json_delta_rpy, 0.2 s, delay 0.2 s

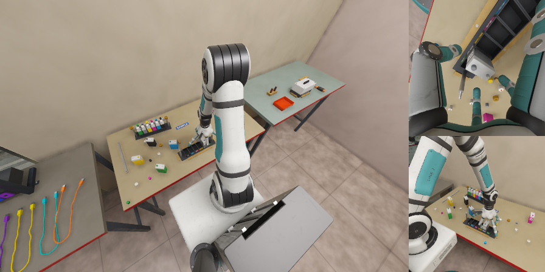R 451 -136 84, 2 0 -100, 95 -31 2, 94, tips 0 -55 146, 113 -37 129, 33 45 146, -32 44 146, -113 -36 129. Base. Camera 4 147 861, 49 -31 -82, -53 -85 0

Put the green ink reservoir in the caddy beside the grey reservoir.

{"arm": {"position": {"x": -1.9, "y": 15.6, "z": 21.4}, "rotation": {"roll": 0.5, "pitch": 0.9, "yaw": -7.5}}}
